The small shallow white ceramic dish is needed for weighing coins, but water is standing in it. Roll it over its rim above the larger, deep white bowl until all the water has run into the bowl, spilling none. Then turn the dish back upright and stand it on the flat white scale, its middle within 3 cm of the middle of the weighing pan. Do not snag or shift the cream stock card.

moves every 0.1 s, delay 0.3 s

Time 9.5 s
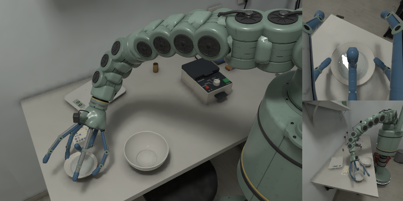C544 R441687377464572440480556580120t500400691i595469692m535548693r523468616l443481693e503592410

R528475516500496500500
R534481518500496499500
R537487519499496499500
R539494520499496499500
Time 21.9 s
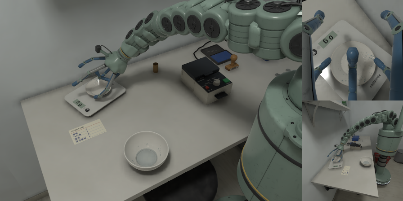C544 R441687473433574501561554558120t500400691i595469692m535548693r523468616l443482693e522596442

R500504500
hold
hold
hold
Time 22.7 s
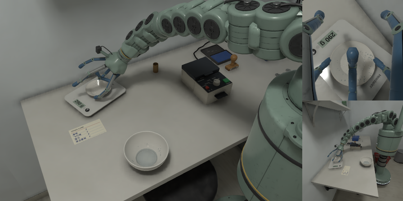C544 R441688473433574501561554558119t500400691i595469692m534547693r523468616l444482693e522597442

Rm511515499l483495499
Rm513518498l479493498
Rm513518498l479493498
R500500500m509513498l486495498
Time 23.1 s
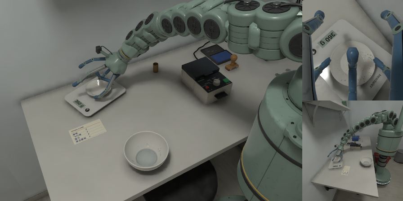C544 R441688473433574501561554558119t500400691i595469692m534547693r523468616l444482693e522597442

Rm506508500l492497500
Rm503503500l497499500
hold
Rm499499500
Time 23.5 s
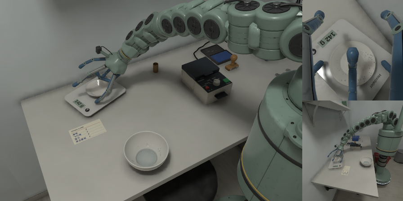C544 R441688473433574501561554558136t500400691i595469692m549567691r523468616l421474691e522597442

Rl501500500
hold
hold
R500498500
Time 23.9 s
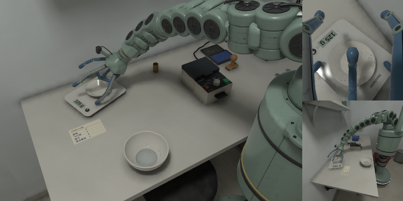C544 R441688473433574501561554558138t500400692i595469692m551570692r523468616l418473691e522597442

R500493500
R502481500
R506470500
R513461500
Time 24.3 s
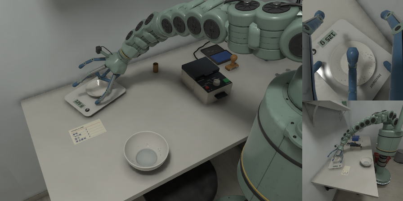C544 R441688473433574501561554558138t500400692i595469692m551570692r523468616l418473691e522597442

R521458501
R523459500
R522464500
R516476500
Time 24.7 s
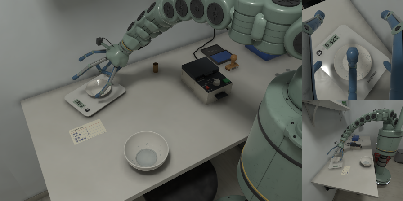C544 R444676473433574502561554558138t500400692i595469692m551570692r523468616l418473691e524584443

R510488500
R504496500
hold
hold
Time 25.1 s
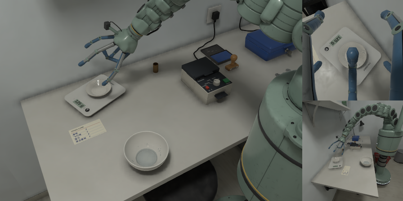C544 R453662473433574502561554557138t500400692i595469692m551570692r523468616l418473691e532566445

hold
hold
hold
hold
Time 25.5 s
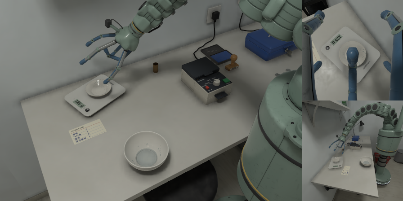C544 R454660473433574501561554558138t500400692i595469692m551570692r523468616l418473691e533565446

R500500500
hold
hold
hold
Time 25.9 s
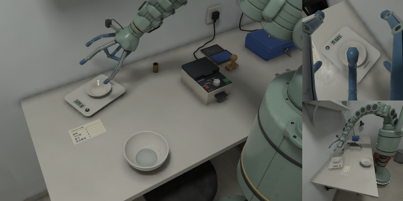C544 R454661473433574501561554558138t500400692i595469692m551570692r523468616l418473691e533565446

hold
hold
hold
hold
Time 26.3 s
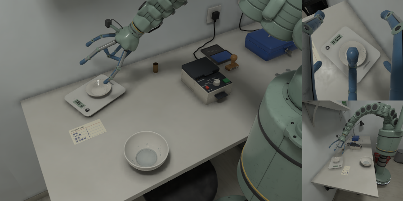C544 R454661473433574501561554558138t500400692i595469692m551570692r523468616l418473691e533565446

hold
hold
hold
hold
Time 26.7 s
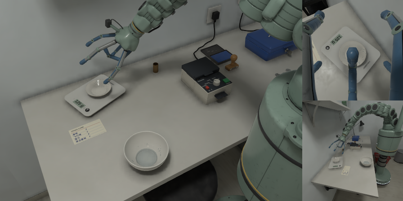C544 R454660473433574501561554558138t500400692i595469692m551570692r523468616l418473691e533565446

done
